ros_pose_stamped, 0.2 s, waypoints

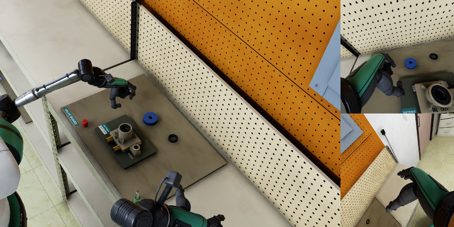R 549 -149 434, 44 70 -56, 70 -66 -28, 96, tips 15 -12 123, 21 106 124, 4 106 125, -13 107 122, -28 104 102. L 470 492 98, 24 -35 -91, -80 -60 2, 30, tips 16 -16 107, 16 -78 108, 6 -44 74, -10 -40 66, -21 -39 59. Base. Camera 321 -584 1261, 20 64 -74, 98 -20 8
right_pose: {position: {x: 0.5493, y: -0.1494, z: 0.4345}, orientation: {x: -0.835, y: -0.289, z: -0.364, w: 0.294}}
right_gripper: {position: 0.0960}
right_thumb: {thumb_x: 0.0149, thumb_y: -0.0120, thumb_z: 0.1231}
right_index: {index_x: 0.0211, index_y: 0.1056, index_z: 0.1242}
right_middle: {middle_x: 0.0039, middle_y: 0.1063, middle_z: 0.1253}
right_ring: {ring_x: -0.0125, ring_y: 0.1067, ring_z: 0.1216}
right_little: {little_x: -0.0281, little_y: 0.1044, little_z: 0.1022}
left_pose: {position: {x: 0.4696, y: 0.4918, z: 0.0981}, orientation: {x: 0.875, y: -0.434, z: 0.188, w: 0.105}}
left_gripper: {position: 0.0297}
left_thumb: {thumb_x: 0.0159, thumb_y: -0.0162, thumb_z: 0.1073}
left_index: {index_x: 0.0162, index_y: -0.0778, index_z: 0.1077}
left_middle: {middle_x: 0.0064, middle_y: -0.0439, middle_z: 0.0740}
left_ring: {ring_x: -0.0096, ring_y: -0.0399, ring_z: 0.0657}
left_little: {little_x: -0.0213, little_y: -0.0393, little_z: 0.0592}
base: {forward: 0.0000, left: 0.0000, turn_left: 0.000}

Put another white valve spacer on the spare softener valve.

right_pose: {position: {x: 0.5498, y: -0.1496, z: 0.4337}, orientation: {x: -0.835, y: -0.288, z: -0.364, w: 0.294}}
left_pose: {position: {x: 0.4795, y: 0.5459, z: 0.0852}, orientation: {x: 0.883, y: -0.402, z: 0.217, w: 0.106}}
left_gripper: {position: 0.0302}
left_thumb: {thumb_x: 0.0164, thumb_y: -0.0163, thumb_z: 0.1075}
left_index: {index_x: 0.0162, index_y: -0.0777, index_z: 0.1076}
left_middle: {middle_x: 0.0064, middle_y: -0.0440, middle_z: 0.0740}
left_little: {little_x: -0.0207, little_y: -0.0394, little_z: 0.0586}
base: {forward: -0.0001, left: 0.0001, turn_left: 0.000}
